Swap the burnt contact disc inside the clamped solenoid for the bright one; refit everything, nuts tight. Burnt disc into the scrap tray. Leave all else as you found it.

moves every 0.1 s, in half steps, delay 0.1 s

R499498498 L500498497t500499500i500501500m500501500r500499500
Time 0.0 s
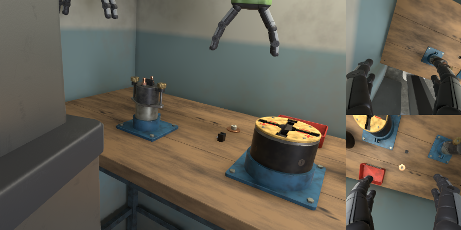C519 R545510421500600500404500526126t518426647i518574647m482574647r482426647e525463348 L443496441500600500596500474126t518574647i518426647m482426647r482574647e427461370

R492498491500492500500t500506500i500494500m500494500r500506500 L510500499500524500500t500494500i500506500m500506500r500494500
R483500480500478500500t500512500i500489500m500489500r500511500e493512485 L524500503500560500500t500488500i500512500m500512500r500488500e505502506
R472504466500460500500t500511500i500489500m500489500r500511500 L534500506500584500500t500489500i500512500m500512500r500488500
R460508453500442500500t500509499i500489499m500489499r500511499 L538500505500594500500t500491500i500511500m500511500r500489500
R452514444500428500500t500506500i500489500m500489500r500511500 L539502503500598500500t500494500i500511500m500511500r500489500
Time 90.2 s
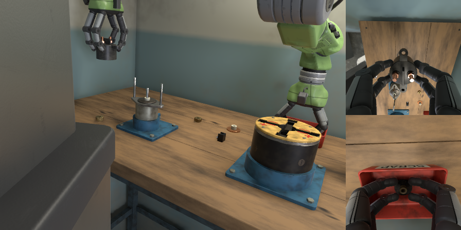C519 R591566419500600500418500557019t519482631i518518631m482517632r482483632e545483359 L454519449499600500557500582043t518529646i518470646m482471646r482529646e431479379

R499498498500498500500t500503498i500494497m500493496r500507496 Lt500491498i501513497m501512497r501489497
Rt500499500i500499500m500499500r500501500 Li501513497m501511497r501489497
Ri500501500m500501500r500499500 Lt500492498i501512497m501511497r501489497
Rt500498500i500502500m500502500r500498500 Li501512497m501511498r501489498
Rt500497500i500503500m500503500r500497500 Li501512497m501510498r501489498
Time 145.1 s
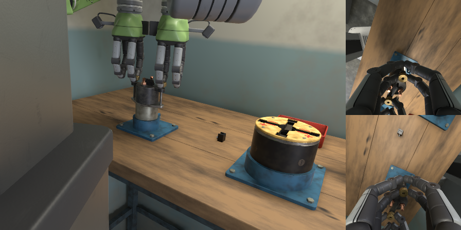C519 R501532407500600500475500403000t519493643i518505642m482516646r482484646e509485332 L474533421500600500525500597000t518507643i518496642m482484646r482516646e434491359

R490498485500606500500t500500501i500500501m500490497r500509497 L508498512500606500500t500506502i500492503m500504498r500495498
R487498488500606500500t500495502i500506503m500497499r500503499 L511498509502606499500m500504499
R487498490500604500500i500507502 L511498507502604499500t500501500i500497501m500508497r500492497
R486498493500592500500t500499500i500502500m500493497r500506497 L511498504500592500500t500494498i500508497m500515494r500484494
R488498495500574500500t500506497i500492496m500485494r500514494 L508498501500574500500t500490496i500514494m500520492r500479491
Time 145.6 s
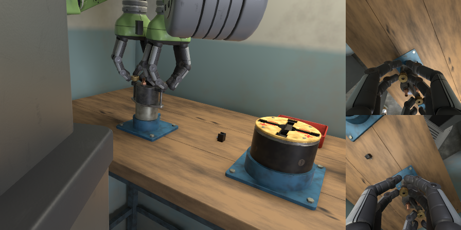C519 R498532404500600500405500468005t519489645i518510645m482518647r482484646e509490330 L477533425500600500595500533006t518512645i518489644m482483646r482516647e436490362

R493498498500542500500t500510496i500486494m500480492r500519492 L504498499502542499500i500512495e504506505
R496498498500514500500 L502498499502514499500
R499498498t500503499i500495498m500485494r500514495 Lt500501501i500498501m500510497r500488496
Rt500495501i500506502m500495498r500504499 Lt500506502i500492503m500504499r500495498
Rt500494502i500507503m500497499r500503499 Lt500506502i500492503m500504499
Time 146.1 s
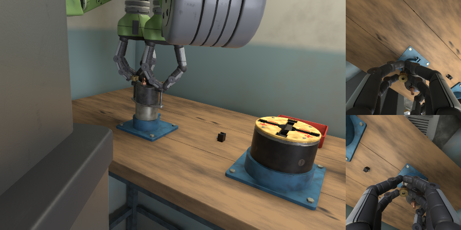C519 R497532403500600500400500494000t519493644i518506643m482516646r482484646e509492330 L478533425500600501600500507000t518508644i518494643m482483646r482516646e437491363

R502498499500494500500t500493502i500508503m500498500r500501500 L497498497500494500500t500506502i500492503m500502499r500497499
R502498499500482500500t500492502i500510502m500501500r500498500 L496498498500482500500t500506502i500492502m500499500r500501500
R506500500500446500500t500492501i500509501m500503500r500496500 L492498496500448500500t500507501i500491502m500497500r500504500
R513500502500412500500t500493501i500507501m500503500r500496500 L486498493500412500500i500493501m500497500
R512498505500396500500m500503500 L484498490500396500500m500497500r500503500
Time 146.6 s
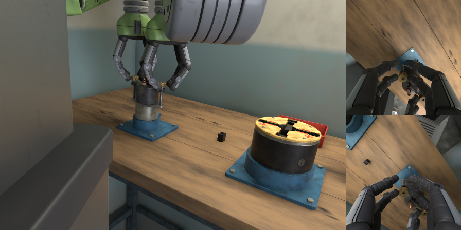C519 R498532404500600500406500465020t519482646i518518646m482519646r482481646e509491330 L477532425500600500594500534020t518518647i518482646m482481647r482519647e437491362

R511498507500394500500m500501500 L484498487500394500500m500499500
R509498511500394500500 L487500485500392500500t500501500
R506500513500392500500 L491500484500392500500
R503500513500392500500 L496498483500394500500
R500498513501396502500 L499500483500396500500e498500491
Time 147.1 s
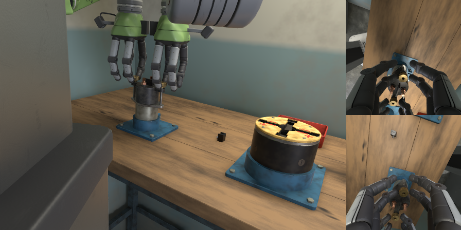C519 R501532407500600499480499402025t519479647i518520646m482521647r482479646e509486332 L474532421500600500521500598026t518521646i518479647m482479647r482521647e434491359

R498498513501406502500 L500500484500404500500e500504494
R496498511502420499500 L502498487500420500500
R497498505502452499500 L502498490500452500500
hold
hold
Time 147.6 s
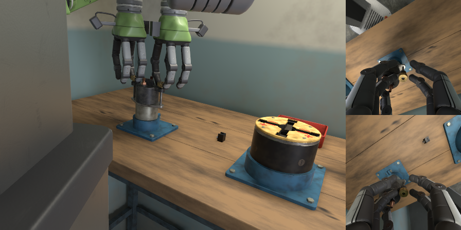C519 R500532410500600499546499411025t519479647i518520646m482521647r482479646e509483335 L475532418500600500454499589026t518521646i518479647m482479647r482521647e433491356

L499500498
Rt500503500i500498500m500497500r500502500 Lt500498500i500503500m500503500r500497500
Rt500505500i500495500m500495500r500504500 Lt500495500i500505500m500505500r500495500
R499498498500502500500t500505500 L499498498500502500500i500505500m500505500r500495500
R500498497500504500500t500505500i500495500m500495500r500504500 L499498498500506500500t500495500i500505500m500505500r500495500
R500498497500506500500i500496500m500499500r500504500 L497498500500508500500t500499500i500502499m500502499r500497499
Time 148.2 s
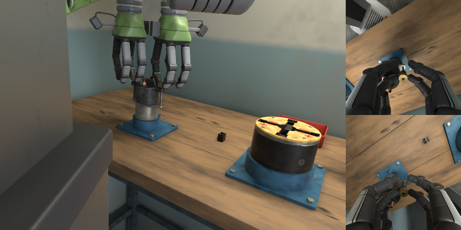C519 R500532410500600500545500411016t519484647i518516646m482518647r482482646e509483335 L475532418500600500455500589017t518516646i518484647m482482647r482518647e433491356

R499498496500512500500t500501499i500499499m500497499r500502499 L497498500500510500500t500496498i500507497m500509496r500491496
R499498496500522500500t500504498i500493497m500491497r500508497 L498498501500520500500t500492496i500513494m500516493r500484493
R501500489500554500500t500509496i500487494m500484493r500515494 L498498507500554500500t500489495i500517492m500520491r500480491
R501498486500588500500t500512495i500483493m500479491r500520492 L498498513500588500500i500513495
R499498483500604500500i500488494r500519492 L499498514500604500500i500507497
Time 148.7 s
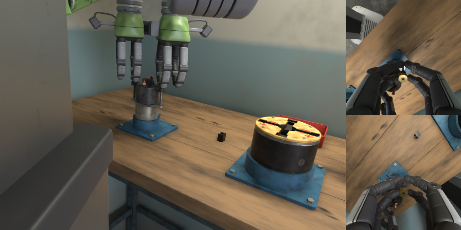C519 R501532408500600500514500401000t519492644i518506643m482516646r482483646e509484334 L474533420499600500486500599000t518508643i518496641m482484646r482516646e434491357

R496498483500606500500t500503499i500496498m500485494r500515494 L502498514500606500500t500502501i500497502m500511497r500490497
R491498484500606500500t500496502i500506503m500495499r500504499 L506498513499606498500t500506502i500492503m500504499r500496499
R490498485500606500500t500494502i500507503m500496499r500503499 L508498512500606497500t500506502i500492503
R488498486500604500500t500496502 L509498508502604499500t500502501i500497501m500508497r500493497
R487500490500602500500t500503498i500496498m500488495r500511496 L511498507502604499500t500494498i500507497m500516494r500485494
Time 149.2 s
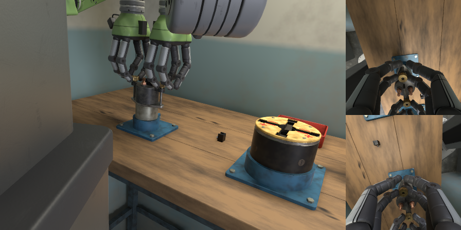C519 R499532404500600500424500435004t519489645i518509644m482517647r482483646e509489330 L476533424500600500576500565008t518513645i518490644m482483647r482516646e435491361

R486500493500592500500t500509496i500487494m500481492r500518492 L511498504500592500500t500490496i500513494m500520491r500480491
R488498495500574500500t500510495i500486493m500480491r500519492 L510498502500574500500m500520492
R493498498500542500500t500506497i500491495 L504498499502542499500
R499498498500514500500t500499501i500501501m500490496r500510497 L502496499502514499500t500502501i500498501m500510496r500490496
Rt500494502i500507503m500496499r500503499 Lt500506502i500492503m500504499r500496499
